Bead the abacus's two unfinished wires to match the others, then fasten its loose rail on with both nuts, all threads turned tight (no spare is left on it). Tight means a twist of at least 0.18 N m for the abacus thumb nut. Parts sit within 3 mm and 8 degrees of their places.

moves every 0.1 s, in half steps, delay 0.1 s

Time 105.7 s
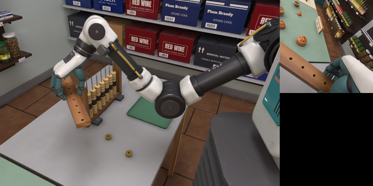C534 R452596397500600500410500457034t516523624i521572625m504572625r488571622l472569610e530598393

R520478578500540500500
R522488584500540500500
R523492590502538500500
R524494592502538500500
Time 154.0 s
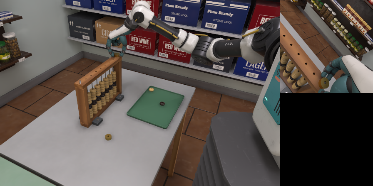C534 R479603485501600500400501495027t514526625i524567625m506568625r490540565l479539559e571581456

R500494498498408502500t501506500i499494500m500495500l500500501
R499496496498424502500
R499498496500450500500t500506500i500494500m500494500
R504498497500488500500t500503499i500498499m500499499
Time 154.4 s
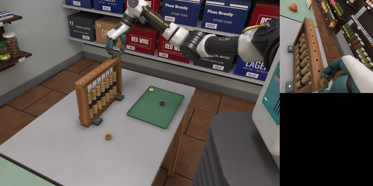C534 R479603485500600499414499449020t516528625i524564626m506564626r490540566l479539560e560577454

R504498497502526500500t500509497i499496498m500498498r500500499l500500499
R506498499502562500500t500515495i499495498m500496498r500500497l501500497
R504498497500584500500t501516495i499493498m499494498
R504496497500596500500r500500497l501501497
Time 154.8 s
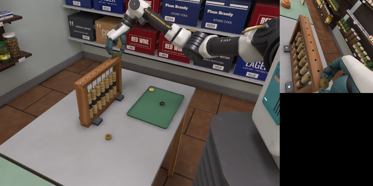C534 R479603485501600500405501469018t514530624i524564625m507564625r490540564l479539558e563579454

R501496496500598500500t502513496i498492498m500493497r500500497l501501497
R499496496500602500500
R499496496500608500500r500500497l500500498
R499496496500616500500
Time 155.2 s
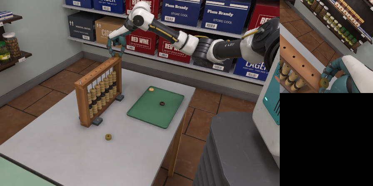C534 R479603485500600500409500542018t514530624i524563625m507563625r490540560l479540554e571587453

R499496496500618500500t503514496r500501497l500500498
R499496496500620498500
R499496496499622496500
R499496494499622496500m499494498r500501498l500501499
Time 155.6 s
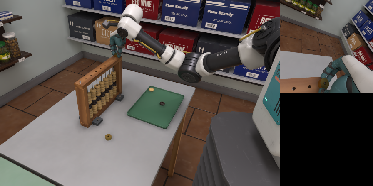C534 R479603485499600499456500590018t515530624i524563625m507563625r490541558l479540552e558595441

R499496494502600498500
R499496494502570498500
R501496496502538498500r499502499l500501499
R501496496500516498500
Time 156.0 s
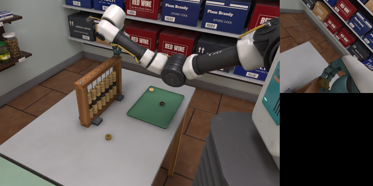C534 R478603485499600500515500599018t514530624i523563625m506563625r490541556l478541552e540592427

hold
hold
R501494496t503512497i499493498m500494498
R501494496498496500500t501505499i500497499m500498499
R501494496498484500500t500499500i500501500m500501500
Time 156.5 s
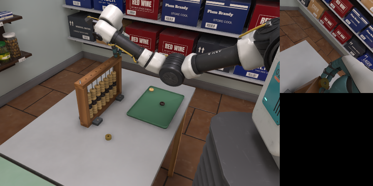C534 R479603485500600500519500598018t514530624i524564626m506564625r490543556l478542551e538590426

R501494496498464500500t500497500i500503500m500502500
R502496498500428500500t500496500m500503500
R504496499500398502500
R504496499500382502500t500499500
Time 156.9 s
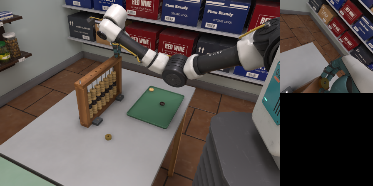C534 R478603484500600499496501600024t514528624i524567626m506567626r490543556l478542551e543593429

R506494499500380502500i500502500
R504496499498380502500t501500500r500499502l500499501
R504496499498380502500t501499500i500501500r500498506l501498505
R502494498498386502500r500499504l500498504
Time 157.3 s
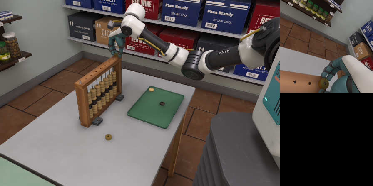C534 R479603485501600500426501568026t514527624i524568626m506568625r490543556l478541551e564593446

R502494498498394502500
R500494500498398502500r500500502l500500502
R500494502498402502500
R500496502498404502500t500501500i500497500m501498500r500499505l501500504
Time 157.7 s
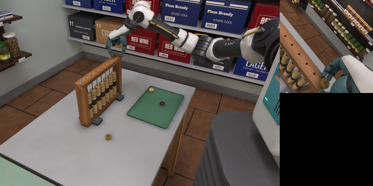C534 R479603484501600500400501501027t515526624i524568626m506568625r490541561l478539555e572582456

R500498498498416502500t500504500i500494500m501495500
R499498496500436502500i500494500m500495500r500499503
R501498496500472500500t500504501i500494500m500495500
R503496495502510500500t500501499i500498499m500499499
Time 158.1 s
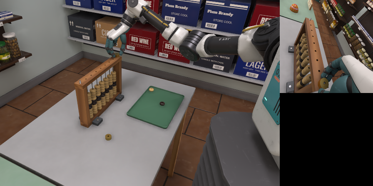C534 R478603485500600499414499449021t515528624i524564626m507564625r490540565l479539559e558576453

R506498499502550498500t500508498i499497499m500498499r500500499l500500499
R508498499502576498500t501514496i499495498m500496498r500500497l501500497
R506496497500592500500t502514496i499493498m499494498
R503496495500598500500r500500497
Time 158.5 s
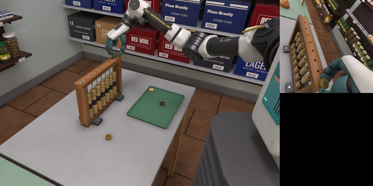C534 R479603485501600499403501477018t514530624i524563626m507564625r490540564l479539557e569580456

R501498496500602500500t503511497i498492497m500493497r500500497l501500498
R499498496502604500500l500500498
R499498496502612500500m500493497r500500497l500500498
R501496496502618498500r500501497l500500498
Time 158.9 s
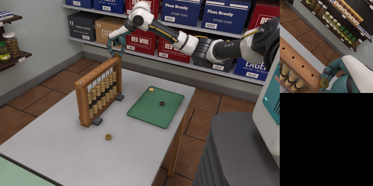C534 R479603485500600499410500543018t514530624i524563625m507563625r490540561l479540555e569589451

R501496496500620498500
R499496496500622498500r500501498l500501498
R499496494502624498500
R499496494501610496500t502507498i499496499m500497499
